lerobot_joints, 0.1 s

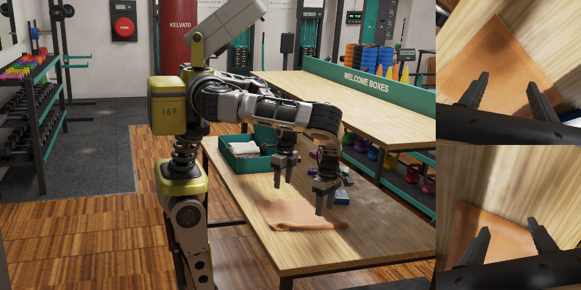R joints 89 40 -123 96 -94 57 116, 434 -208 98, 0 0 -100, -85 -53 1, 60. L joints 78 15 -109 97 75 -70 29, 372 10 103, 0 -1 -100, 85 53 0, 61. Torso joints 487. Base. Camera -219 -1322 750, 23 92 -33, 97 -24 2
{"right_j1.pos": 89.0, "right_j2.pos": 39.5, "right_j3.pos": -123.0, "right_j4.pos": 95.5, "right_j5.pos": -94.5, "right_j6.pos": 57.0, "right_j7.pos": 115.9, "right_grip.pos": 54, "left_j1.pos": 78.1, "left_j2.pos": 14.6, "left_j3.pos": -108.9, "left_j4.pos": 96.5, "left_j5.pos": 75.0, "left_j6.pos": -69.8, "left_j7.pos": 28.8, "left_grip.pos": 55, "t1.pos": 487.2, "forward.pos": 0.0, "left.pos": 0.0, "turn_left.pos": 0.0}

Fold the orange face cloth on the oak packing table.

{"right_j1.pos": 88.0, "right_j2.pos": 36.7, "right_j3.pos": -122.6, "right_j4.pos": 93.8, "right_j5.pos": -94.9, "right_j6.pos": 56.7, "right_j7.pos": 108.9, "right_grip.pos": 54, "left_j1.pos": 76.8, "left_j2.pos": 12.7, "left_j3.pos": -108.0, "left_j4.pos": 97.2, "left_j5.pos": 73.4, "left_j6.pos": -71.1, "left_j7.pos": 40.0, "left_grip.pos": 55, "t1.pos": 487.2, "forward.pos": -0.1, "left.pos": 0.0, "turn_left.pos": 0.0}
